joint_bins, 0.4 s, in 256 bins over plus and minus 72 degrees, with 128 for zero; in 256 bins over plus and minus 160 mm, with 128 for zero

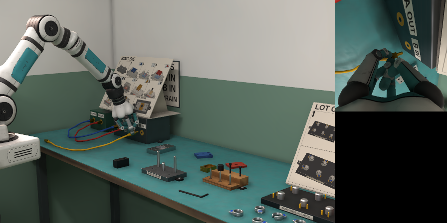R joints 4 32 98 -12 30 97, 698 -70 64, 33 -13 -93, -5 -99 12, 2, tips 0 -10 145, -22 7 85, -4 -1 131, -7 12 144, 14 6 110. Torso joints 586. Base. Camera -869 -1454 531, 79 59 -18, 60 -80 -1

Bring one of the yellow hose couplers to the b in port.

128 130 126 127 128 129 0 128 128 128 128 128 128 128 128 128 128 128 128 128 128 128 128 128 128 128
